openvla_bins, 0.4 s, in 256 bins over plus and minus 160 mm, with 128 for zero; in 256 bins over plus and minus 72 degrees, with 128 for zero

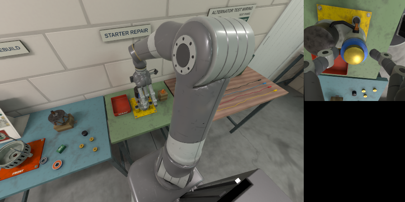R -58 -48 749, 0 64 77, 42 70 -59, 65, tips 0 -45 175, 30 125 157, 0 44 178, -30 122 159. Camera 721, 0 -64 -76

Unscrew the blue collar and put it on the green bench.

128 128 128 128 128 128 77 128 135 128 128 127 129 128 119 128 128 127 129
